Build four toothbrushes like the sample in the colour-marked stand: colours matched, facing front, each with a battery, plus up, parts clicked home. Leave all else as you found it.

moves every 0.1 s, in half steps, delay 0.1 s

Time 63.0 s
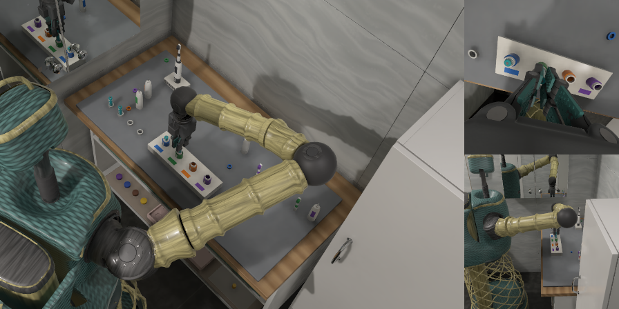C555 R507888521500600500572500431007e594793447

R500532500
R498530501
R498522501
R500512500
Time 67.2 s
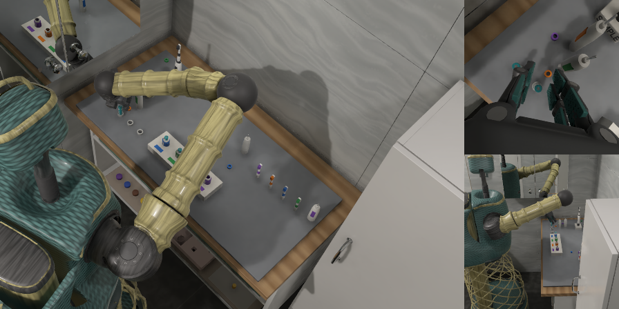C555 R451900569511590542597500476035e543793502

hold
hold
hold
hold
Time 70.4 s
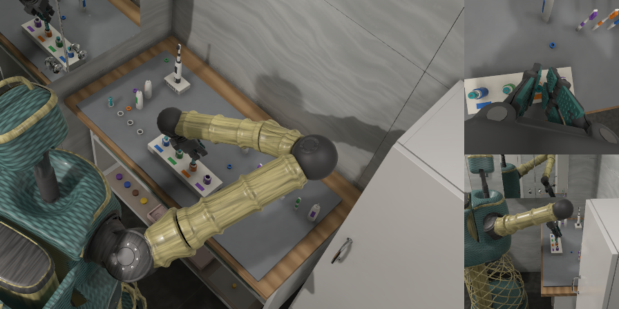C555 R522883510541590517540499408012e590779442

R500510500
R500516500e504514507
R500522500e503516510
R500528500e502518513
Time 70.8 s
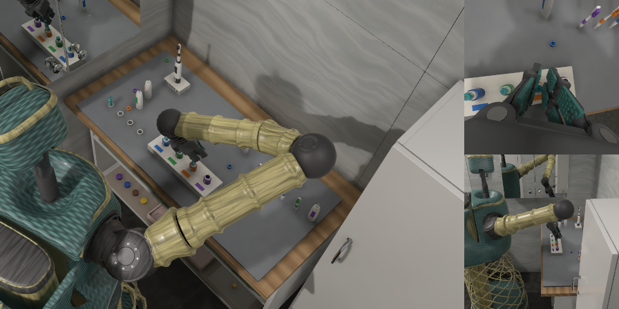C555 R522887510541590516540498408012e590780444

R497532499e502520517
R497530499
R500524500
R500512500
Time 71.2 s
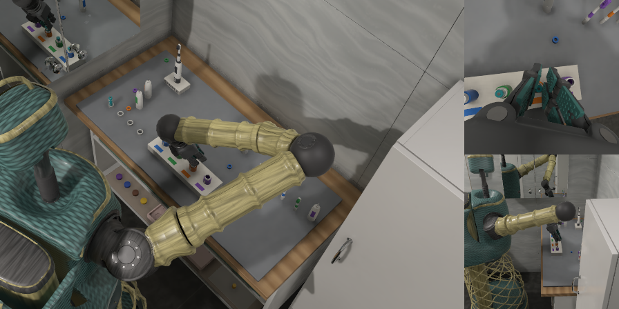C555 R522894510541590516540498408012e590785448

hold
hold
R500502500500500500521
hold
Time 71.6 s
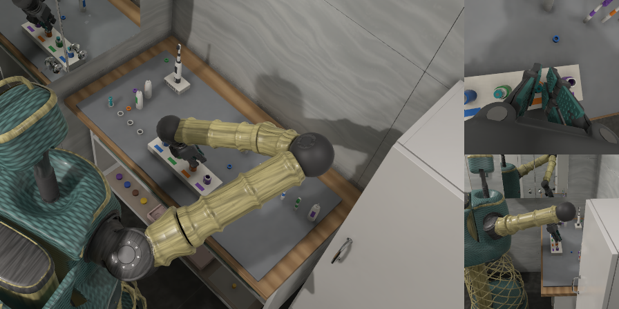C555 R522894510541590516540498408013e590785448

hold
hold
R498496501
R496476505500498500500
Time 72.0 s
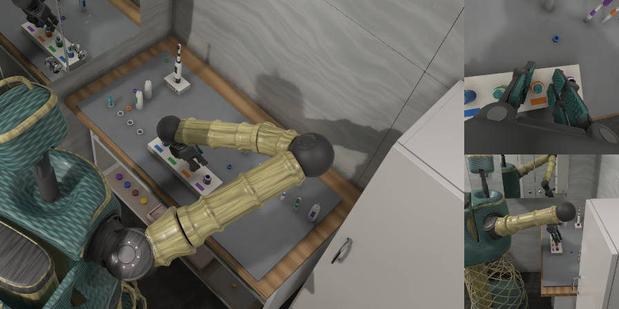C555 R522894510541590516540498408034e590785448

R488456511498492501500
R457454534493478504500e482476514
R425462559490464507500
R409480576489456510500
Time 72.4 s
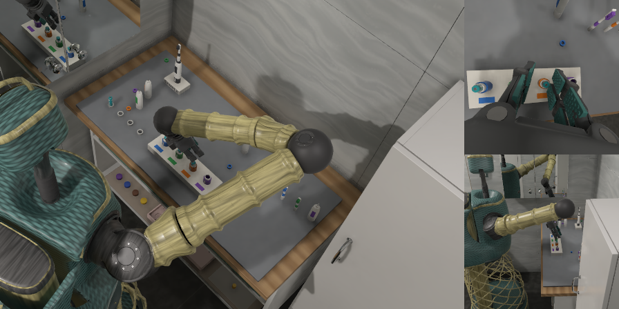C555 R513885517536592518554496416034e586780452

R403490579491448509500e459502568
R402496577492444511500e462514567
R402500577494440510500e463518564
R402502580497436508500e464522561
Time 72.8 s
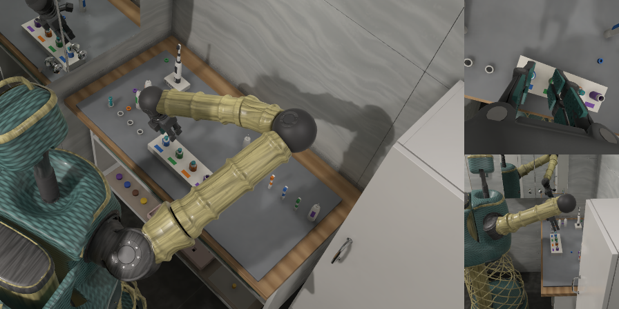C555 R495884532523595522580495440034e579780463

R400502581500434509500e465526559
R402500580503434510500e466530556
R403500579506436508500e466532556
R403500579510438506500e461534556
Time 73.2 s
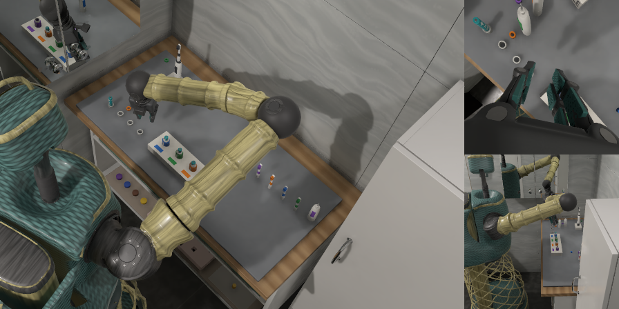C555 R473884549505596528599500484034e570785477

R402502580512438505500e459536555
R402506580513442504500e455540557
R405510578515446503500e452542556
R414520573514454502500e453544553
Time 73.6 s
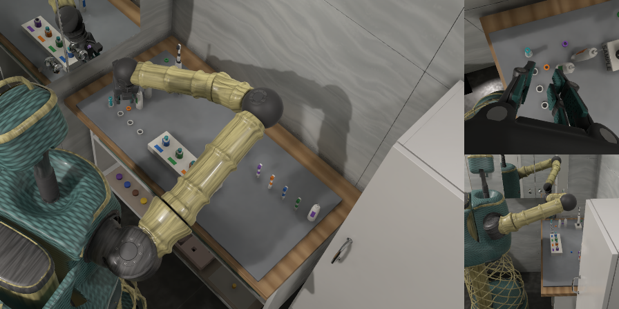C555 R452885567488593534596503528034e561792489

R427528564514464502500
R452534543510476502500
R477534521507486501500
R495522507
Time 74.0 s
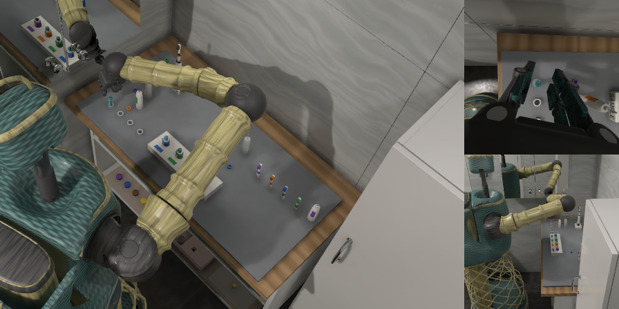C555 R439891578479591536586500550034e551801500

hold
hold
R500500500
R500504500
R500516500
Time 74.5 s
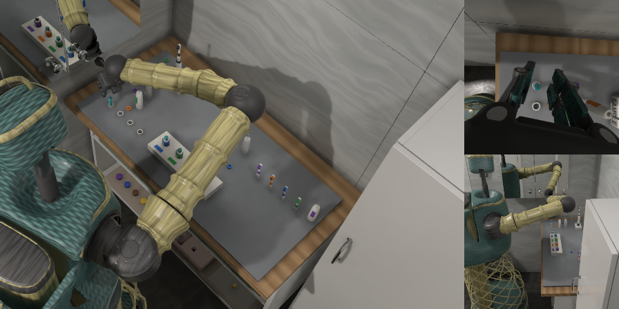C555 R438893579478590538586500551034e551802500

R500530500
R500532500
R500526500
hold
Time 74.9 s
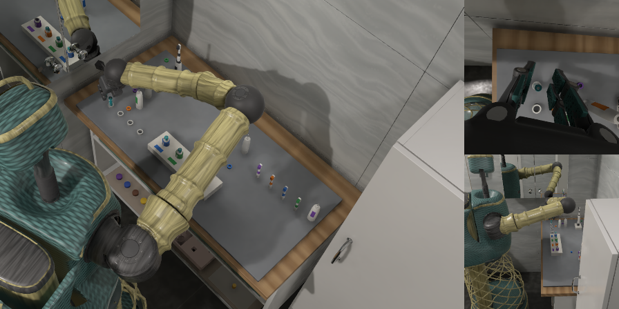C555 R438898579478590538586500551034e550805501

R500504500
R500500500
hold
R500500500500500500466
hold
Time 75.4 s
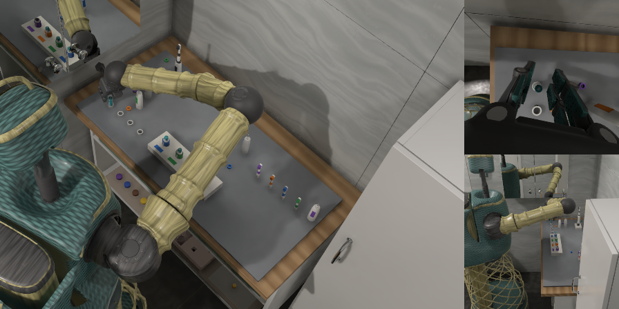C555 R438900579478590538586500551034e550806502

hold
hold
hold
hold
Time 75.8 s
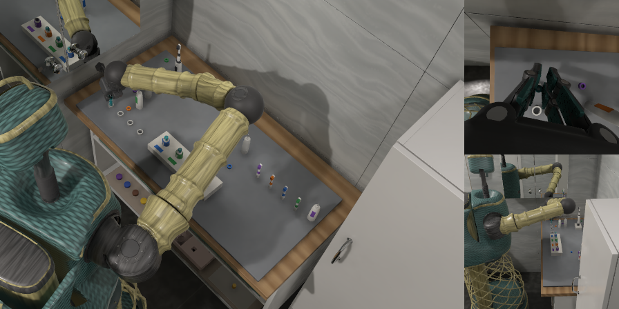C555 R438900579478590538586500551012e550806502

R499496498
R501476497498500501500
R508454494496506502500e510480488
R533444472492520502500e527466473
R562446446487532500500e542454456
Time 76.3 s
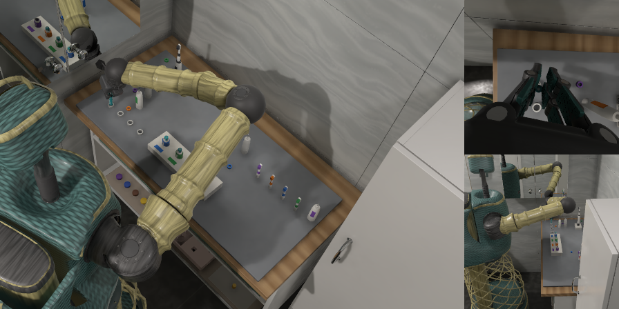C555 R440893577479591537588501548013e553801498

R582458431485542501500e552452444
R590472425482550500500e555456440
R591480424482554500500e551464442
R592484421481558498500
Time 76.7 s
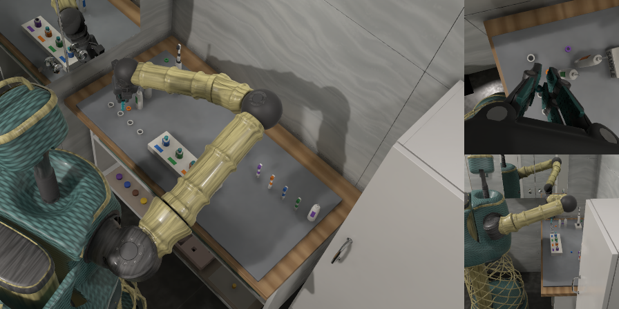C555 R455885565488594533598505521013e562794489

R594486420485562497500
R592486421487564496500
R592486421488566495500
R594486420490566494500e534464435
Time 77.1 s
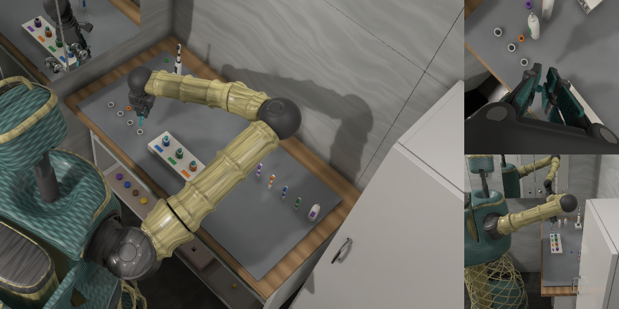C555 R475882548502597525597504476013e572786475

R594486420493566490500e534470435
R594484420495568489500
R592484421498568487500
R592484421503564487500
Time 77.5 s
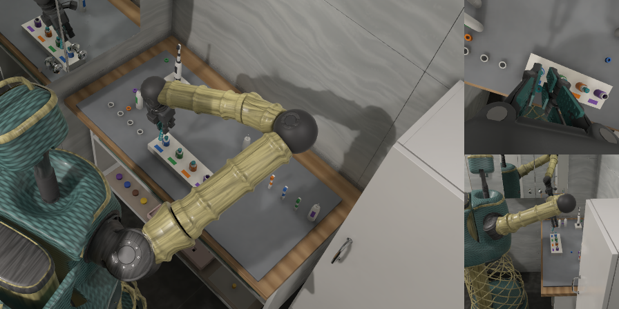C555 R496879530517597516574498432013e580779460

R592486421504562487500e530478426
R594486420504558487500e531486424
R594490420505554484500e531490421
R590496422508550485500
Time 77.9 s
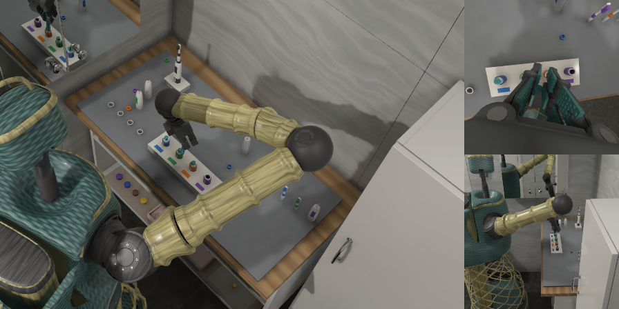C555 R516875513532595508536496407013e587774443

R580514432509544486500
R565530447505534488500
R538538469503520492500
R512536489
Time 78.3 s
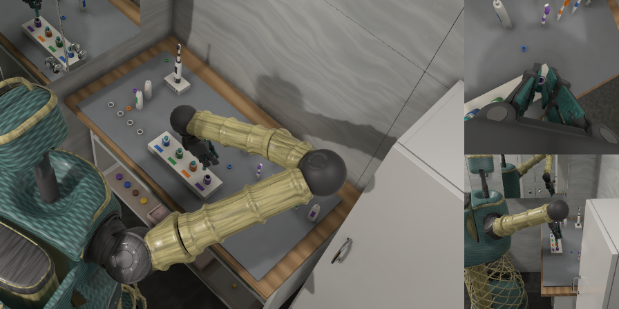C555 R533878498542591501504500400013e594775428

R499524498499502498500
R498508501
hold
hold
